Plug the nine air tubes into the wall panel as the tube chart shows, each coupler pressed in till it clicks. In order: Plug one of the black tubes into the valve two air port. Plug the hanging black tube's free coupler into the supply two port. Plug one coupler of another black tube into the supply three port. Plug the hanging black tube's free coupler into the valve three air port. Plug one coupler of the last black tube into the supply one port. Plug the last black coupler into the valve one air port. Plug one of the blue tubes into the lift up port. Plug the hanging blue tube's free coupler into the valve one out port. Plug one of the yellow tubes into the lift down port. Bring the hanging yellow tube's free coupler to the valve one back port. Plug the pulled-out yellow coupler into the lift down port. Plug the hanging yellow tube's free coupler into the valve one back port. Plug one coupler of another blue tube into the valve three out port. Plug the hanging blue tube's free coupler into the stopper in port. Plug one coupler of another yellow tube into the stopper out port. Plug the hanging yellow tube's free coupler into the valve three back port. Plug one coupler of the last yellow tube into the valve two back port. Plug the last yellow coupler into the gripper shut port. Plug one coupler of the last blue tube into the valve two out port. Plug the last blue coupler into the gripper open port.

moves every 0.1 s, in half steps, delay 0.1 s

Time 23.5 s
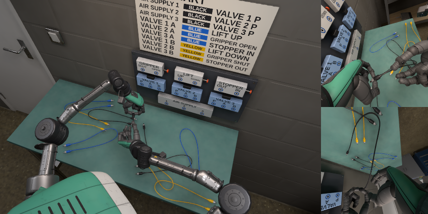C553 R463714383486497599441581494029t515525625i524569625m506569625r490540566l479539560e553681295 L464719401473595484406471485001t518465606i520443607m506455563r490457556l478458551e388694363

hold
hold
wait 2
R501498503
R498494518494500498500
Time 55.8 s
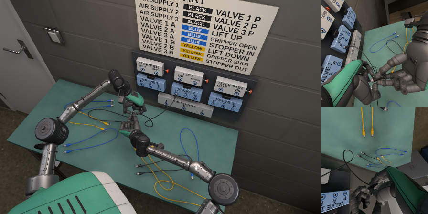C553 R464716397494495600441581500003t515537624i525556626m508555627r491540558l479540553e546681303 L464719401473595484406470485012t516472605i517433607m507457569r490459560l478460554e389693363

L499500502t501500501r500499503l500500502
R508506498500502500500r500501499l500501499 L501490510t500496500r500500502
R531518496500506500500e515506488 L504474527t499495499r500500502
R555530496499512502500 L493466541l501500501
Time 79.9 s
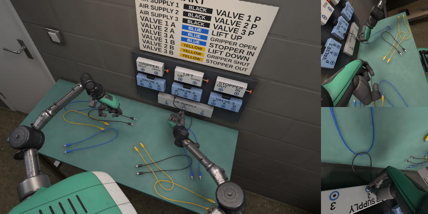C553 R525744420534500594445581520000t515543624i525554626m506551625r490543556l478542551e555698300 L435720399473595485406470485012t517472606i517433608m507457574r490459566l479461560e364698358

hold
L498500499500498500500
Rt501504497i498497498m500501499r500499502l500499501 L492504502503490499500
R499500497t500492500i500506499m500511500r500499503l501497503 L483510503506480499500
R499500494t500483501i500512500m500512501r500498508l501498507 L476514504507472497500
R495498490t500482501i500514500m500517502r500499505 L472516503507468497500
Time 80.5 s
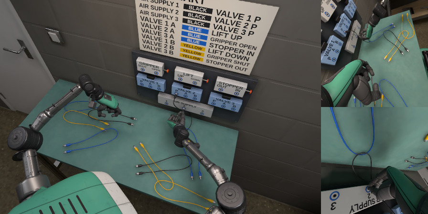C553 R525744420535500594445581520000t515542623i524555626m506553623r490542558l478540552e555698299 L434722399474595485407471477012t517472606i517433608m507457574r490459566l479461560e361698357

R493498478t500488501i499510500l500500504 L471518505508466498500e459504475
R485498464t500496500m500506500r500500502l500500502 L471518505508464498500e460504474
R480498446m500501500 L471518505509464497500e459502471
R473496435r500500502 L471518505509464497500e466508475
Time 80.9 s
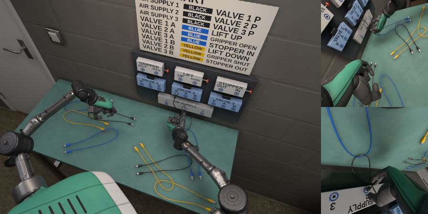C553 R523744416534500594444581520029t515525625i524569626m506569625r490541563l479539559e557698297 L428726400480597484415475453012t517472606i517433608m507457574r490459566l479461560e353700352

R461478443500492500500r500500502 L471516505508464498500e467506474
R445458457501484498500 L471520505507466497500e472508477
R436444463503480499500 L472518506507466497500
R430444461502478501500 L471522505508464498500
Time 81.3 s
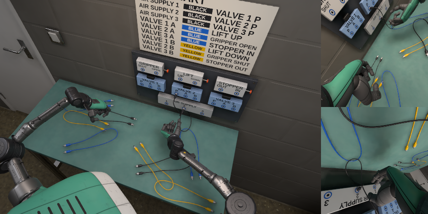C553 R515739404529500596444581517029t515525625i524569626m506569625r490541566l479539559e561696290 L422729402486598486430480431012t517472606i517433608m507457574r490459566l479461560e345701346

R431438462502476501500 L471516505508464498500
R431440462500476500500e495456485 L472518503508466498500
R430442461501476498500e490452489 L472518503508466498500
R430442461501476498500e490456489 L472518503508466498500
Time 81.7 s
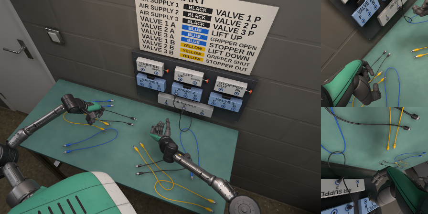C553 R499727396512499599441581508029t515525625i524569626m506569625r490541566l479539559e561689287 L416734403491599488451485414012t517472606i517433608m507457574r490459566l479461560e340703341

R431444462500476500500e490462489 L471520505507464497500
R433438463502478501500 L472516506508464498500
R438446464502480501500 L473518504508466498500
R446454469500482500500 L472518503508466498500
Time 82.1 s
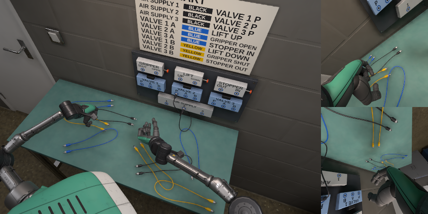C553 R483715388495498600441581499029t515525625i524569626m506569625r490541566l479539559e559680285 L410738404496600492475491404012t517472606i517433608m507457574r490459566l479461560e336705337

R466472483500488500500 L472518503508466498500
L473520504507466497500
L475518505506468499500
L481514504506472499500
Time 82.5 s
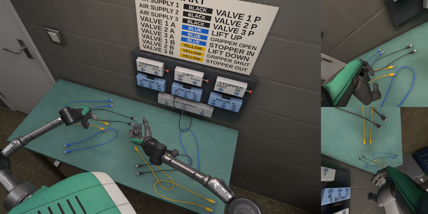C553 R475708384486498599441581494029t515525625i524569626m506569625r490541566l479539559e557676284 L405742405500600497500497400012t517472606i517433608m507457574r490459566l479461560e334706334

L487508501504482501500
hold
L500498500500500500500
hold
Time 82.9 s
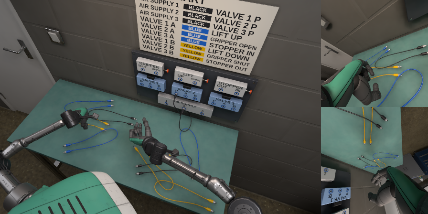C553 R475708384486498599441581494029t515525625i524569626m506569625r490541566l479539559e557676284 L402744406500600500514500401012t517472606i517433608m507457574r490459566l479461560e334706334

hold
R521498504 L525500490500494500500
R545498508 L552500479500486500500
R563500513 L577500469500482500500e546486554
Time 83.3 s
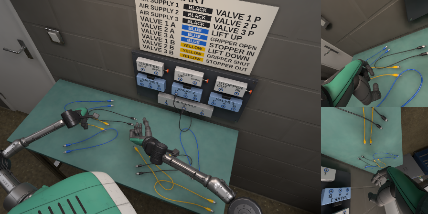C553 R477708384486498599441581494029t515525625i524569626m506569625r490541566l479539559e558676283 L403744405500600500515500401012t517472606i517433608m507457574r490459566l479461560e335706335

R571502513 L588498467500480500500e559486563
R568498513 L591498466500480500500e567492565
R557500511e515514474 L588502464499480502500e580494564
R533500507e507506486 L580500469499480502500e578492556
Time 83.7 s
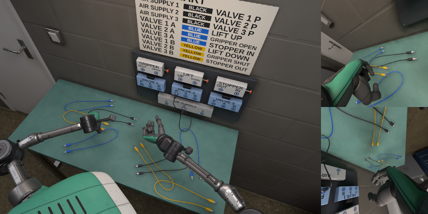C553 R491708387486497599441581494029t515525625i524569626m506569625r490541566l479539559e562680276 L421744399501600500529500404012t517472606i517433608m507457574r490459566l479461560e346704347

L570498474500482500500
L543500482
hold
hold
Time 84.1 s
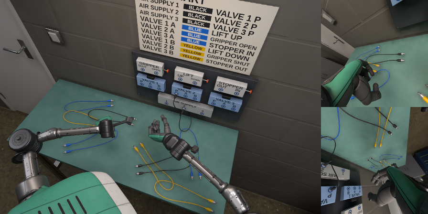C553 R496709388487498599441581494029t515525625i524569626m506569625r490541566l479539559e563680274 L435744393500600501540501408012t517472606i517433608m507457574r490459566l479461560e361703357

hold
B500499500
B498494500
B496485500
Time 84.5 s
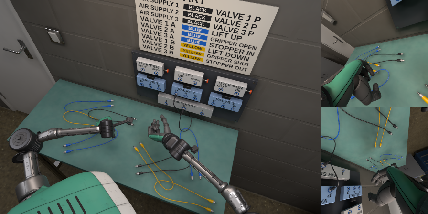C553 R495708388487498599441581494029t515525625i524569626m506569625r490541566l479539559e563680274 L435744393500600500540500408012t517472606i517433608m507457574r490459566l479461560e361703357

B493474500
B490464500
B487457500
B486453500
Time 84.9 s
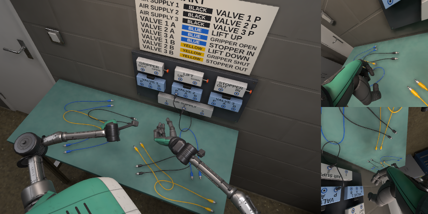C553 R504709382487498599442581494029t515525625i524569626m506569625r490541566l479539559e572680268 L443744387500600500540500408012t517472606i517433608m507457574r490459566l479461560e369703351

B486451500
B487452500
B488456500
B490463500
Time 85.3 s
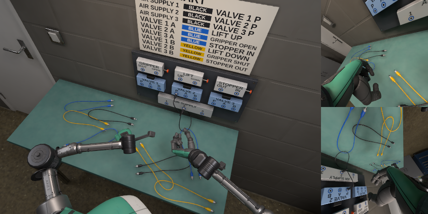C553 R521708369487497599441581494029t515525625i524569626m506569625r490541566l479539559e589680256 L461744374500600500540500408012t517472606i517433608m507457574r490459566l479461560e387703338

B492471500
B495482500
B497492500
hold
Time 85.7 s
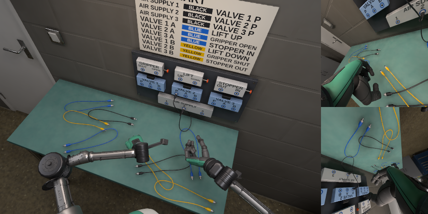C553 R533708361487497599441581494029t515525625i524569626m506569625r490541566l479539559e600680248 L472744366500600501540501408012t517472606i517433608m507457574r490459566l479461560e397703331

hold
hold
hold
L506522499
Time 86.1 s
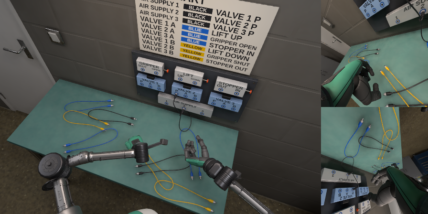C553 R532709361487498599441581494029t515525625i524569626m506569625r490541566l479539559e600680248 L472744367500600500540500408012t517472606i517433608m507457574r490459566l479461560e398703330

L506546499
L507564500500502500500
L510568499
L510558499
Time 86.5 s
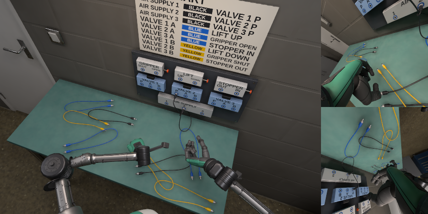C553 R532708361487498599441581494029t515525625i524569626m506569625r490541566l479539559e600680248 L473752366500600500539500408012t517472606i517433608m507457574r490459566l479461560e398707331

L507540500
L504524501
L501514498
hold
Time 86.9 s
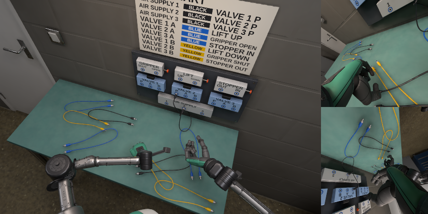C553 R532708361487498599441581494029t515525625i524569626m506569625r490541566l479539559e600680248 L475762366500600500539500408012t517472606i517433608m507457574r490459566l479461560e400711331

hold
hold
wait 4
L494498501500512500500e486490493
L489498502500524500500
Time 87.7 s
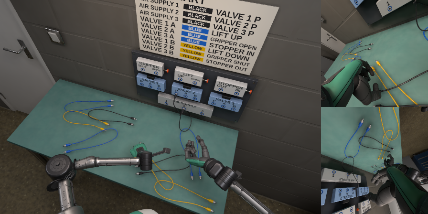C553 R532708361487498599441581494029t515525625i524569626m506569625r490541566l479539559e600680248 L475763366500600500539500408012t517472606i517433608m507457574r490459566l479461560e400711331

L482498502500532500500
L479500503500536500500
L479500503500538500500
L481500504500540500500
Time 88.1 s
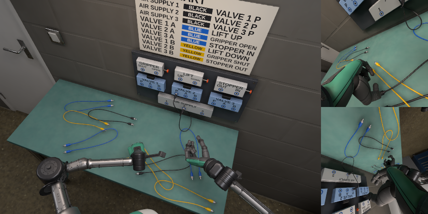C553 R532708361487497599441581494029t515525625i524569626m506569625r490541566l479539559e600680248 L472763367500600500518500402012t517472606i517433608m507457574r490459566l479461560e392710327

L481500504500540500500
L479500503500538500500
L478498505500538500500
L481498504498538499500
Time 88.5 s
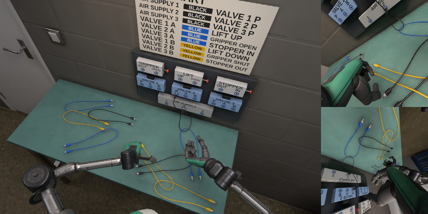C553 R532708361487497599441581494029t515525625i524569626m506569625r490541566l479539559e600680248 L468763368499600500489500401012t517472606i517433608m507457574r490459566l479461560e382710320

L481500504498538499500
L479500503500538500500
L479498503501538498500
L480498506501538498500
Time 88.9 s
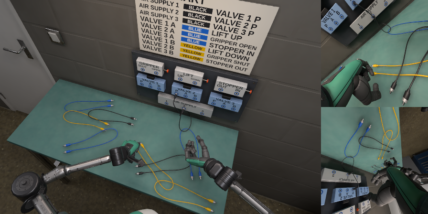C553 R532709361487497599441581494029t515525625i524569626m506569625r490541566l479539559e600680248 L463763369499600500461500408012t517472606i517433608m507457574r490459566l479461560e375709313

L480500506500540500500
L479500503498540499500
L479500503498538499500
L481500504500536500500
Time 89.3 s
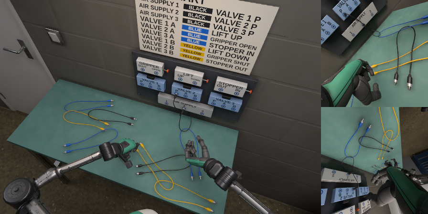C553 R532708361487497599441581494029t515525625i524569626m506569625r490541566l479539559e600680248 L460763370500600500439500421012t517472606i517433608m507457574r490459566l479461560e371709307

L486500503500530500500
L489498502500522500500
L493498500500512500500
L496500499500506500500
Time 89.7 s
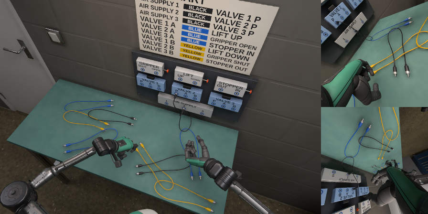C553 R532708361487498599441581494029t515525625i524569626m506569625r490541566l479539559e600680248 L456763371500600500421500439012t517472606i517433608m507457574r490459566l479461560e370709305

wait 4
L500498500
hold
hold
hold
L505500496501490503500
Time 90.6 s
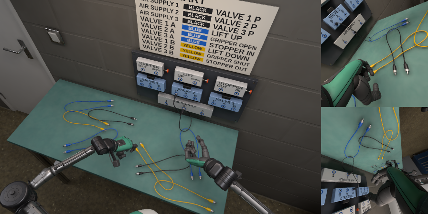C553 R532708361487497599441581494029t515525625i524569626m506569625r490541566l479539559e600680248 L455763371500600500419500441012t517472606i517433608m507457574r490459566l479461560e369709305

L507500493502480504500
L510498488503472507500
L510498485503468509500
L512498486505466508500
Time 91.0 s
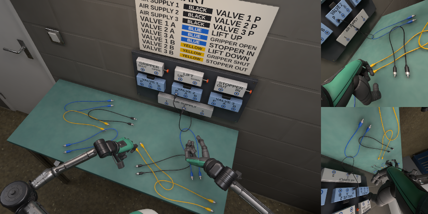C553 R532708361487498599441581494029t515525625i524569626m506569625r490541566l479539559e600680248 L457763369497600501428498431012t517472606i517433608m507457574r490459566l479461560e370709305

L512500489505466508500e513492520
L513500487502466508500e517492525
L512498489503466509500
L512500486505466508500
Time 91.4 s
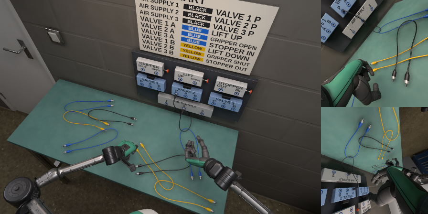C553 R532709361487498599441581494029t515525625i524569626m506569625r490541566l479539559e600681248 L459763367491600502447497415012t517472606i517433608m507457574r490459566l479461560e372708309

L512500486505466508500
L512500486503466507500
L513498487503466507500
L513498487503464509500
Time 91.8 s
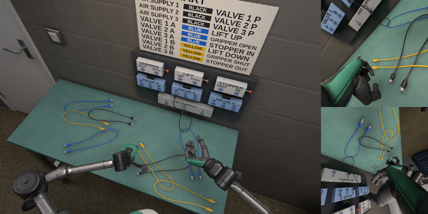C553 R532708361487497599441581494029t515525625i524569626m506569625r490541566l479539559e600680248 L461763364485599502471497404012t517472606i517433608m507457574r490459566l479461560e378708316

L513500487503466509500
L513500487503466509500
L510500488502466508500
L508500491503474507500
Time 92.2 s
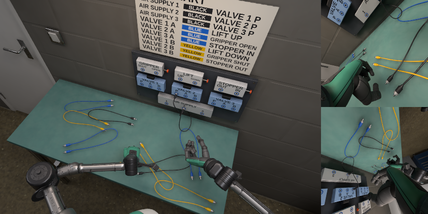C553 R532708361487498599441581494029t515525625i524569626m506569625r490541566l479539559e600680248 L463763361479598500496499400012t517472606i517433608m507457574r490459566l479461560e387709324

L506500494501482506500
L503500495501490503500
L502500497499494502500
hold
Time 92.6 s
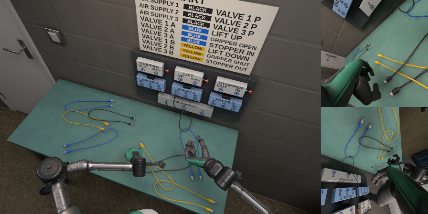C553 R532708361487498599441581494029t515525625i524569626m506569625r490541566l479539559e600680248 L464762360476597497511500401012t517472606i517433608m507457574r490459566l479461560e393709328

hold
hold
hold
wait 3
L502518501500498500500
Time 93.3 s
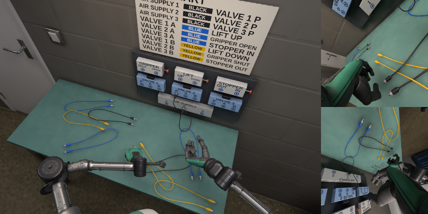C553 R532708361487497599441581494029t515525625i524569626m506569625r490541566l479539559e600680248 L464763359476597497512500401012t517472606i517433608m507457574r490459566l479461560e394709328

L503536502
L506546502501496498500e511512505
L507544504503496499500
L504536505
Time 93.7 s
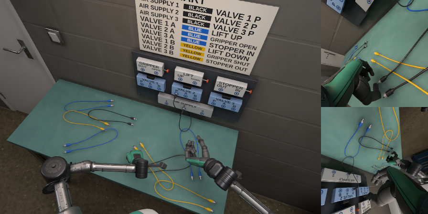C553 R532708361487498599441581494029t515525625i524569626m506569625r490541566l479539559e600680248 L465770360476597496515500401012t517472606i517433608m507457574r490459566l479461560e395711329

L501526503
L498514506
L498504511
L498506511
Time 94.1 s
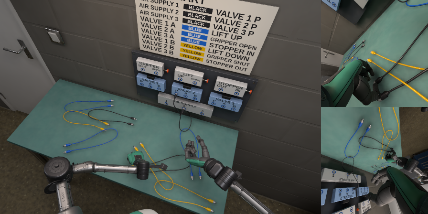C553 R532708361487497599441581494029t515525625i524569626m506569625r490541566l479539559e600680248 L466775361476597497515500401012t517472606i517433608m507457574r490459566l479461560e397713330

L496506509
L498510503
L498512499t501500501
L499510497
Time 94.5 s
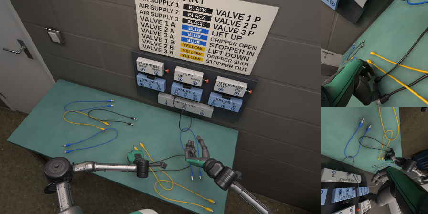C553 R532709361487498599441581494029t515525625i524569626m506569625r490541566l479539559e600680248 L465776363476597496515500401012t517472606i517434607m507457574r490459566l479461560e397714330

hold
Li500500501
hold
Lt501498500i500502501
Lt500496500i500504501
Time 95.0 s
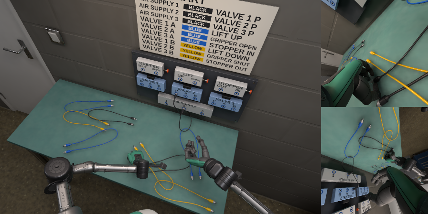C553 R532708361487497599441581494029t515525625i524569626m506569625r490541566l479539559e600680248 L465776363476597497515501401012t517472606i517434607m507457574r490459566l479461560e397714330

hold
Lt500497500i500504501
Li500504501
L499502497t500498500i500504501
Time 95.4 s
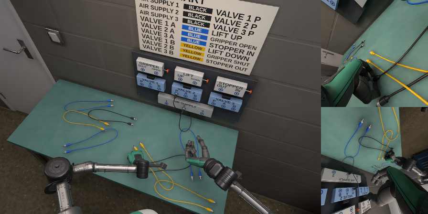C553 R532708361487497599441581494029t515525625i524569626m506569625r490541566l479539559e600680248 L465776363476597497515501401006t517468606i518437607m507457574r490459566l479461560e397714330

Lt500498500i500504501
Lt500497500i500504501
Lt500501500i500501500
Lt501497498i501503498m500500498r500500499l500500498
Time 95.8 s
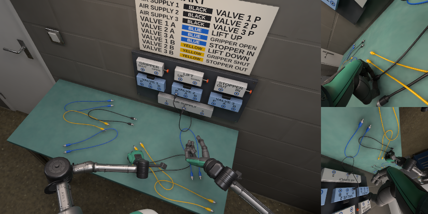C553 R532708361487497599441581494029t515525625i524569626m506569625r490541566l479539559e600680248 L465776363476597497515501401002t517466607i518442608m507457574r490459566l479461560e397714330

Lt501493496i501506496m500500497r500500497l501500497
R504500498 L500500500t501492496i501507497m500500497
R524500482 L500496500t501492497i501508497m500500497r500500497l501499497
R547500464 L500490500m500500497r500500497
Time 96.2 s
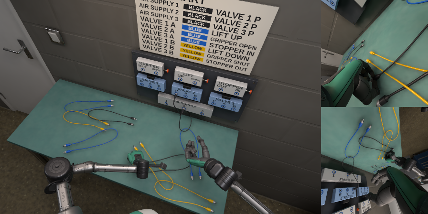C553 R533709361487497599441581494029t515525625i524569626m506569625r490541566l479539559e600680248 L465776363476597497515501401001t517465605i518442607m507457571r490459563l479461557e397714330

R566498450 L501478498t501495498i501506497m500500497l500500498
R576498442 L502462497t500498499i500503498m500500497r500500497l500500498
R580498440 L500442493i501503498m500500497l500500498
R582498441500498500500 L504424491m500500497r500499497l500499498e497468501
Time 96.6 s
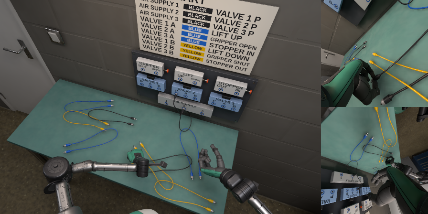C553 R548708350487497599441581495029t515525625i524569626m506569625r490541566l479539559e606690233 L466771362476597497515501401001t518466606i518442607m507457567r491460560l479460554e396713329

R582500441 L523416491505510503500m500499498e513464509
R582500441 L544412495514520507500t500496498i500505498m500499498l500499499e531464515
R582500441 L554410497518526509500t501495498i501505498r499499499l500499499e541464517
R582498441502500501500 L558406499521528509500t500497499i500504499m500499499r499499499e542460516
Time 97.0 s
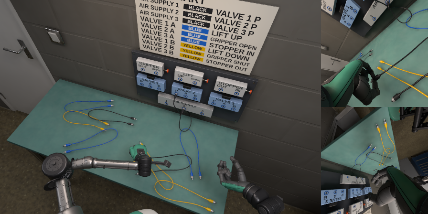C553 R565709337486497599442581494029t515525625i524569626m506569625r490541566l479539559e607703214 L471752361473596506505508400001t517466606i518442607m507456564r491459558l479459552e399706331

R577500445 L559408498521528509500e543460514
R566498454 L560408499521528509500r500499499e546458511
R539498473 L574422500521528509500e554462512
L587438502521530509500e564464511
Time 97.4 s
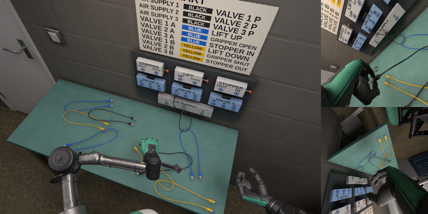C553 R579709326487497599441581495029t515525625i524569626m506569625r490541566l479539559e603713201 L482735362470592524487521403002t517466606i518442608m507455563r490458557l478459552e408697334

L597452501521530509500t501496498i501504497
L600458503522528507500t501495498i501505497
L602462502522528507500t501494497i501506496
R501498498 L602460502522528507500t500493497i501507496e569474497
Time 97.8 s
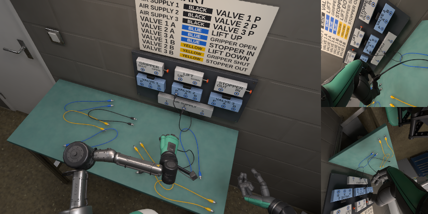C553 R581709325487497599441581495029t515525625i524569626m506569625r490541566l479539559e603713200 L505722363472584546463535414002t518466606i518443607m507455563r490457556l478459551e423691336

L603460500522530507500t501492497m500500499e562472493
L598456500521530509500t501492496i502508495e560472489
L584440493521530509500t501491496i502509495l500499499
L569424485522530507500
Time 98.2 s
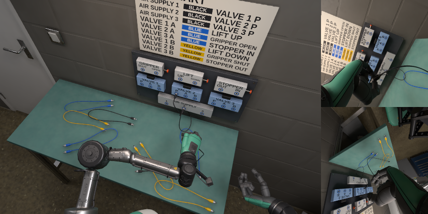C553 R581709325487497599441581495029t515525625i524569626m506569625r490541566l479539559e603713200 L527712363478574563443543430001t518465606i519443607m507455563r490457556l478459551e438685334

L556412479522530507500
L549406477522530507500e509462482
L545404475520530506500e505462482
L545404475520530506500e506462480
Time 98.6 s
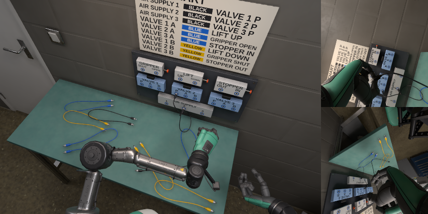C553 R581709325487497599441581495029t515525625i524569626m506569625r490541566l479539559e603713200 L539693359489562578427548451001t518465606i519443607m507455562r490457556l478458551e443678331

L546404477522528507500
L543404478521528509500
L534402481521530509500
L523396486522530507500e485474486
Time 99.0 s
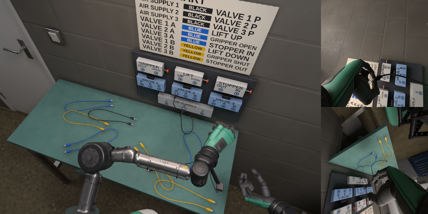C553 R581709325487497599441581495029t515525625i524569626m506569625r490541566l479539559e603713200 L550672354503549587416549475001t517465606i519443607m507455562r490457556l478458551e445670327

L513392492520530506500e481472485
L506390494519528508500e480476487
L505390496521528509500e484478487
L508392495522530507500e489482488
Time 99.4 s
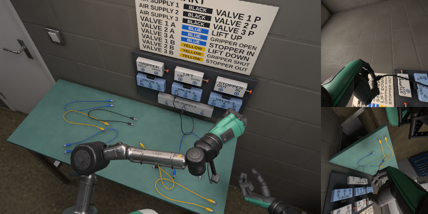C553 R581708325487497599441581495029t515525625i524569626m506569625r490541566l479539559e603713200 L553649352519537591411545500001t517465606i519443607m507455562r490457556l478458551e442665323

L508392495520530506500e495480485
L507392497519528508500
L508390495521528509500
L508396495522528507500
